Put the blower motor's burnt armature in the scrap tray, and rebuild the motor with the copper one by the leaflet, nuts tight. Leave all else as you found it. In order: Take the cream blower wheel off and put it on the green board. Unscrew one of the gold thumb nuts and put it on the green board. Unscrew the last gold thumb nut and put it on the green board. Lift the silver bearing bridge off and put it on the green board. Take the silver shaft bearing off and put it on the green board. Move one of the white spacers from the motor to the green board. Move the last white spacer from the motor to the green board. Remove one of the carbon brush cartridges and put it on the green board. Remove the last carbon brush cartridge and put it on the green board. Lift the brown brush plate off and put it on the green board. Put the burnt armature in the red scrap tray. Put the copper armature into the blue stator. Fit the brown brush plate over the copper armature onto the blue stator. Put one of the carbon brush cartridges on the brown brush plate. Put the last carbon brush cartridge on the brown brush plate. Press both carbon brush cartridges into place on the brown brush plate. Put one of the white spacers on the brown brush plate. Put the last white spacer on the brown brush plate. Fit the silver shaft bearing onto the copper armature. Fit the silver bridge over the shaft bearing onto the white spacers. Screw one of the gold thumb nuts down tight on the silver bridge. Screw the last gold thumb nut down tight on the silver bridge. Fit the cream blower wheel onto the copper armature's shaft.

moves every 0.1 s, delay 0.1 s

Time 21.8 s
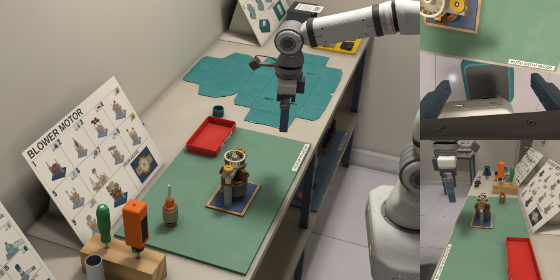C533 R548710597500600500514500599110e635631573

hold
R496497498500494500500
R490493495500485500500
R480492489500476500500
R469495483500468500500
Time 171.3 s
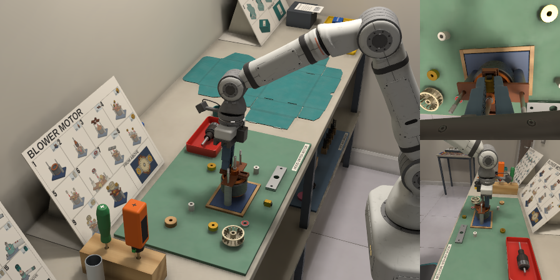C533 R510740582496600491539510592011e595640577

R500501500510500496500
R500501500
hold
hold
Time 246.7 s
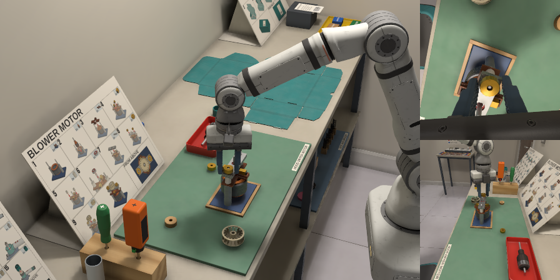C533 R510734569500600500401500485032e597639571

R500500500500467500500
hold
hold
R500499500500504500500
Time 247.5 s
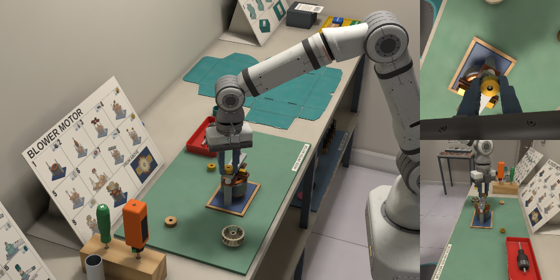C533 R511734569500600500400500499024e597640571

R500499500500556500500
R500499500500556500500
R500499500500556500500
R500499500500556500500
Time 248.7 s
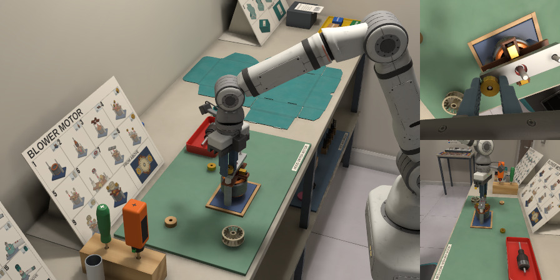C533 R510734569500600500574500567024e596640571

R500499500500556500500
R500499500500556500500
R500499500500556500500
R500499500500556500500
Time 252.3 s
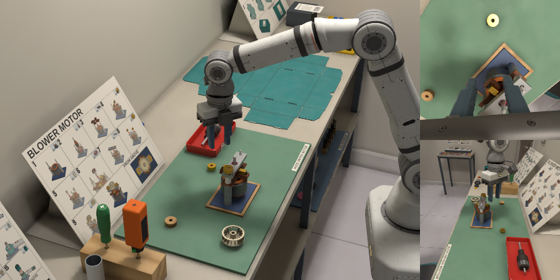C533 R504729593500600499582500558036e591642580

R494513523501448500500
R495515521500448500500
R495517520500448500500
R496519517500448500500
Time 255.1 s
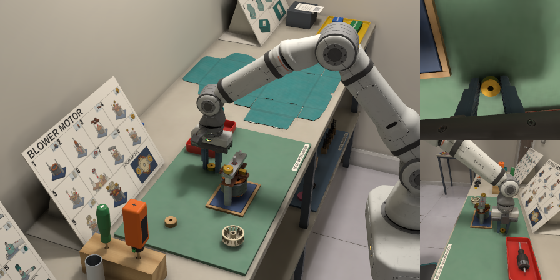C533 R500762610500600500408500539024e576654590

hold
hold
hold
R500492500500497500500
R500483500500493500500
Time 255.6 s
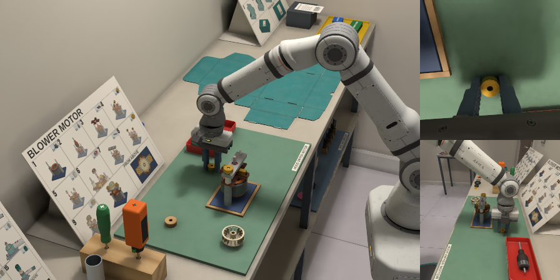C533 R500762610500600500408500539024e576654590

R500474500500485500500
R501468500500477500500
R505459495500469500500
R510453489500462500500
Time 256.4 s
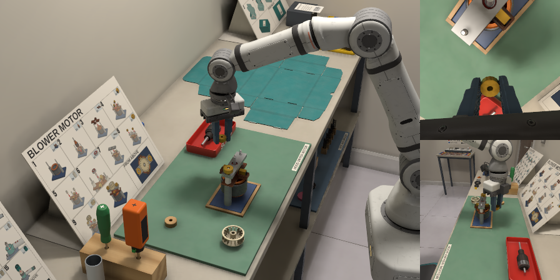C533 R510728600500600500417500445024e597640581

R528474471500461499500
R524486475499468499500
R513501485499476500500
R504513495500483500500
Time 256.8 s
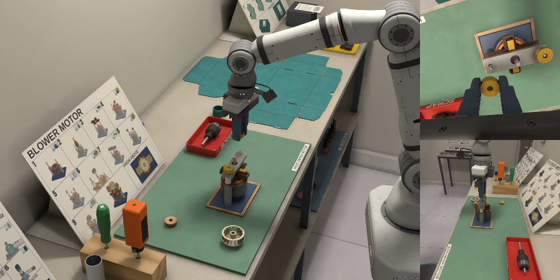C533 R519721590500600500450500413024e607636577

R500515500500488500500
R500511500500492500500
R500505500500496500500
hold
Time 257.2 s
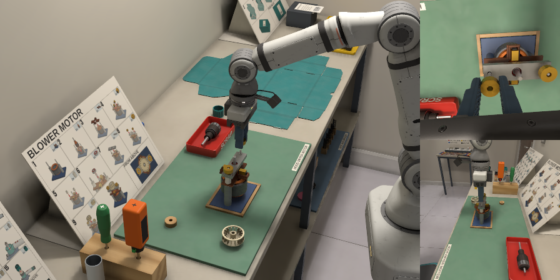C533 R519726589500600500465500406024e607636577

hold
hold
R500506501
R500512501
R500512500
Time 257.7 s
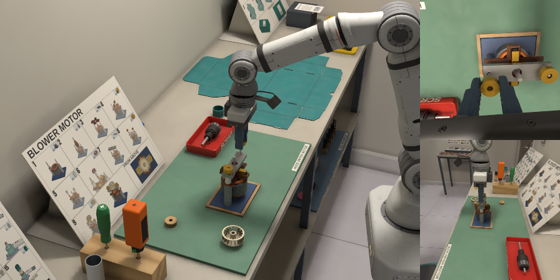C533 R519728590500600500465500406024e605636577

R500509500
R500508500
R500508500
hold
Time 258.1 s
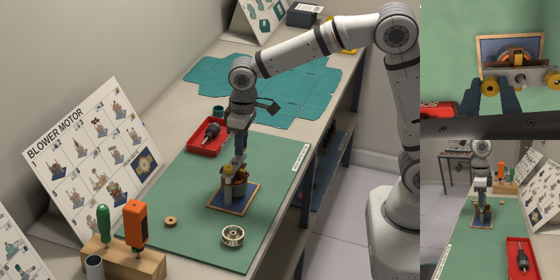C533 R519732590500600500465500406024e604637577

hold
R500501500500523500500
R500501500500546500500
R500501500500555500500
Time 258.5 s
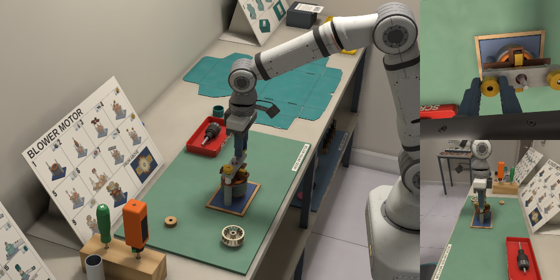C533 R519733589500600500445500417024e604637577

R500501500500556500500
R500501500500557500500
R500501500500557500500
R501501500500556500500
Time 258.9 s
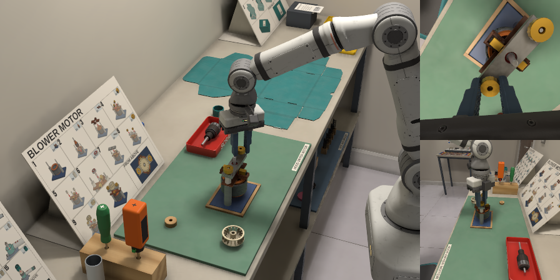C533 R519733589500600500401500485024e604637577

R501501500500556501500
R501501500500557501500
R501501500500557500500
R501501500500556500500
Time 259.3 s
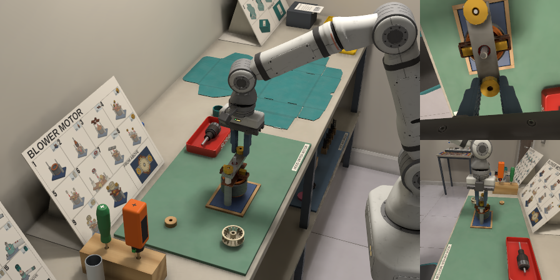C533 R519733589500600500417500555024e604637577

R501501500500556500500
R501501500500556500500
R501501500500556500500
R501501500500557500500
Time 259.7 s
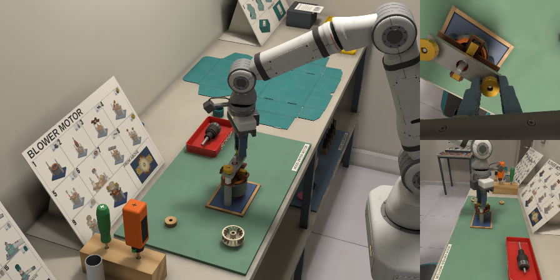C533 R519733590500600500495500600024e603637577

R501501499500557500500
R501501499500556500500
R501501499500556501500
R501501499500557501500
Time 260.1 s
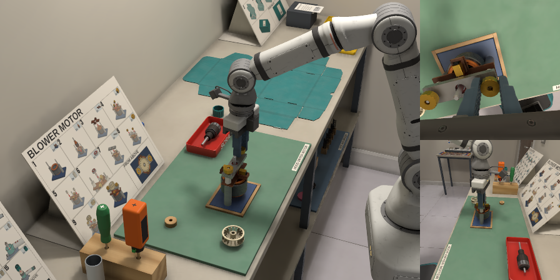C533 R519733590500600500571500571024e604637577

R501501499500557500500
R501501499499556500500
R501501499499556500500
R501501499500557500500
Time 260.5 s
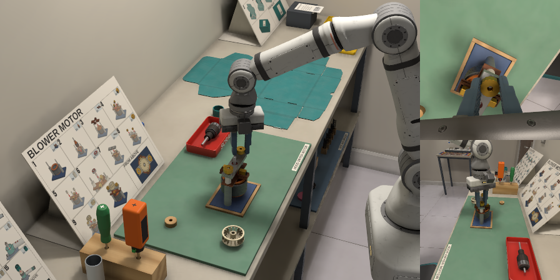C533 R519733590500600500600500494024e604637577

R501501499500557500500
R501501499500556501500
R500501499500556501500
R500501499500556500500
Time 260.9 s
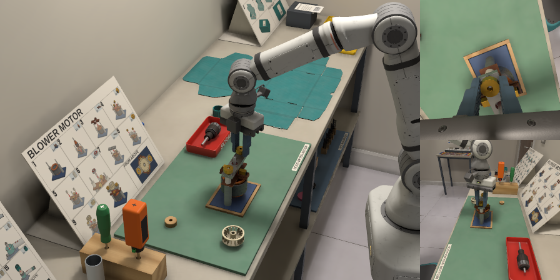C533 R519733590500600500563500422024e604637577

R500501499500553500500
R500501499500534501500
hold
R500501499500502500500
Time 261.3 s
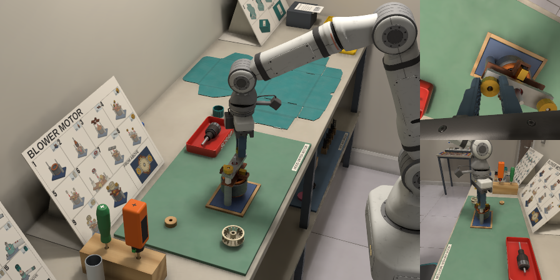C533 R519733590500600500507500400024e604637577

hold
hold
R500501499500500500510
R500501499500500500508
hold
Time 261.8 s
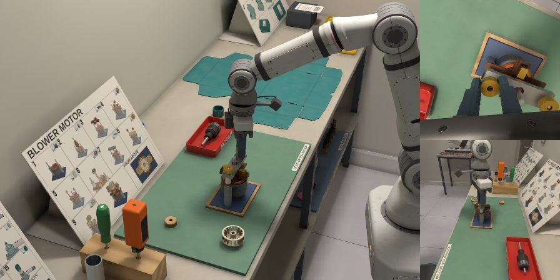C533 R519733589500600500506500400032e604637577

hold
R500499501500496500500
R500499501500476500500
R500500500500454500500
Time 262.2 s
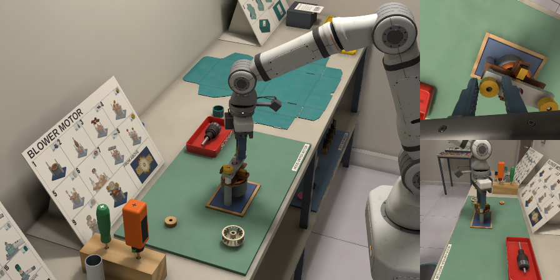C533 R519733589500600500509500400032e604637577

R500500500500444500500
R500500500500442500500
R500499500500442500500
R500499500500442500500
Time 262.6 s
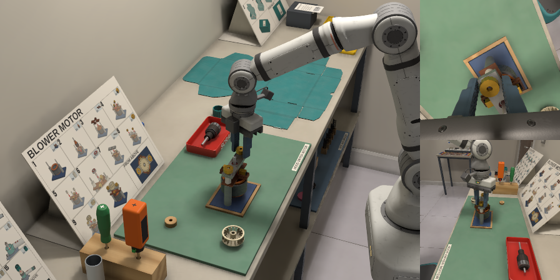C533 R519733590500600500582500442032e604637577

R500500500500442500500
R500500500500442500500
R500500500500442499500
R500499500500442499500
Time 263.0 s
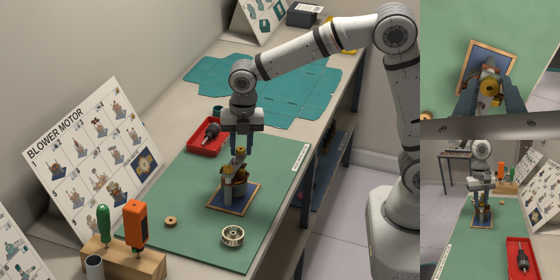C533 R519733589500600500599500515032e604637577

R500500500500442500500
R500500500500442500500
R500500500500442500500
R500500500500442500500
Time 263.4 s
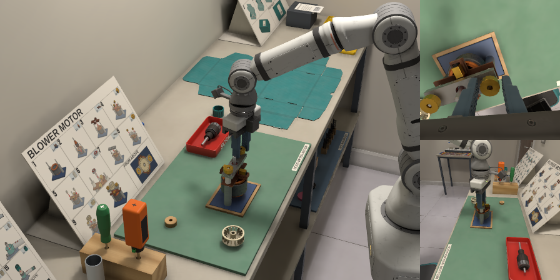C533 R519733590500600500543500590032e604637577

R501499500500442500500
R500499500500442500500
R500500500500442500500
R500500500501442500500
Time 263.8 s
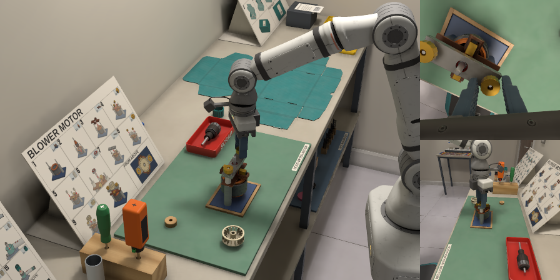C533 R519733589500600500469500595032e604637577

R500500500501442500500
R500499500500442500500
R500500500500442500500
R500500500500442500500
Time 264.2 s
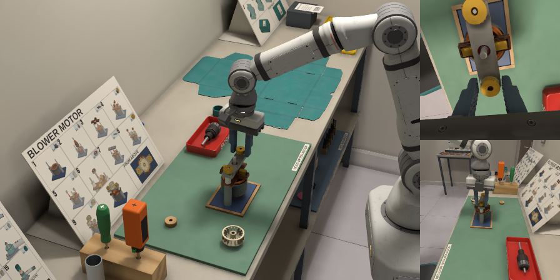C533 R519733589500600500407500537032e604637577

R500500500500442500500
R500499500500442500500
R501499500500442500500
R500499500500446500468
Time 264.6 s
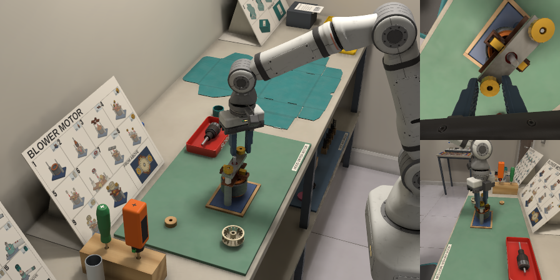C533 R519733589500600500417500444032e604637577

R500500500500466500500
hold
R500500500500498500500
R500500500500504500500
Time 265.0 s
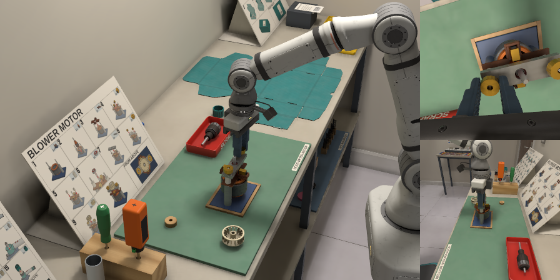C533 R519733590500600500446500416024e604637577

R500500500500524500500
R500500500500546500500
R500500500500556500500
R500500500500558500500
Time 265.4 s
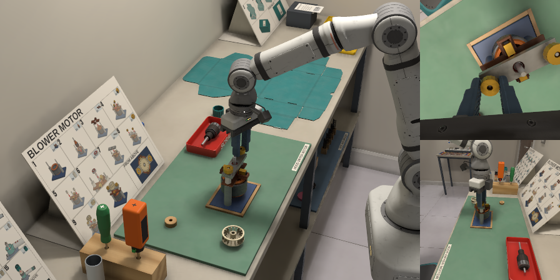C533 R519733590500600500421500439024e604637577

R500500500500558500500
R500500500500558500500
R500500500500558500500
R500500500500558500500
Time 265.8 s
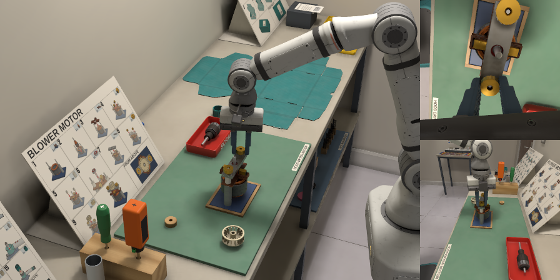C533 R519733590500600500402500521024e604637577

R500500500500558500500
R500500500500558500500
R500500500500558500500
R500500500500558500500
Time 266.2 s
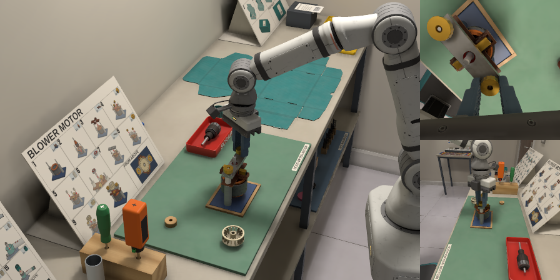C533 R519733590500600500453500588024e604637577

R500500500500559500500
R500500500500559500500
R500500500500558500500
R500500500500558500500
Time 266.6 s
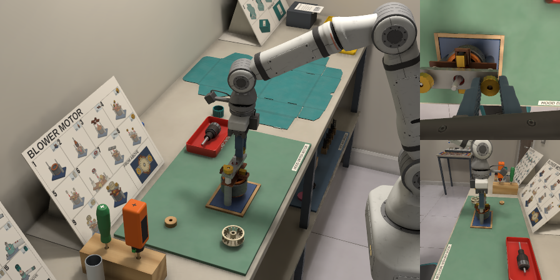C533 R519733590500600500547500588024e604637577

R500500500500558500500
R500500500500558500500
R500500500500558500500
R500500500500558500500
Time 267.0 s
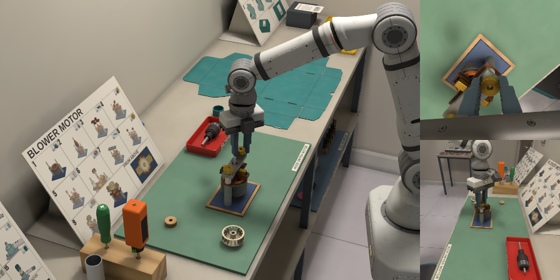C533 R519733590500600500598500521024e604637577

R500500500500558500500
R500500500500558500500
R500500500500558500500
R500500500500558500500
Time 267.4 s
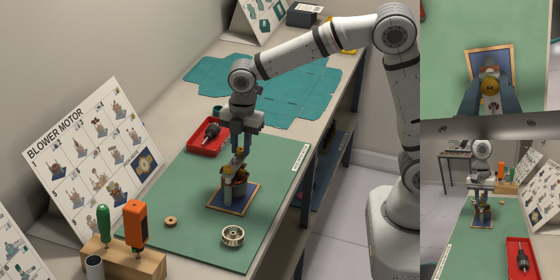C533 R519733590500600500585500448024e604637577

R500500500500558500500
R500500500500554500500
R500500500500534500500
R500500500500513500500
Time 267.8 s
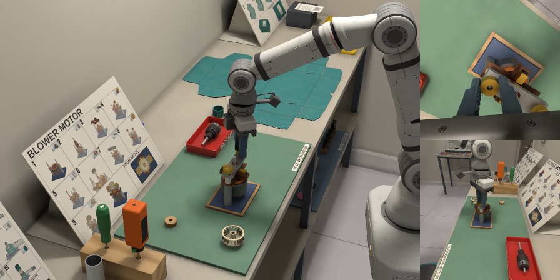C533 R519733590500600500511500401024e604637577

hold
hold
R500500500500499500510
R500500500500499500508
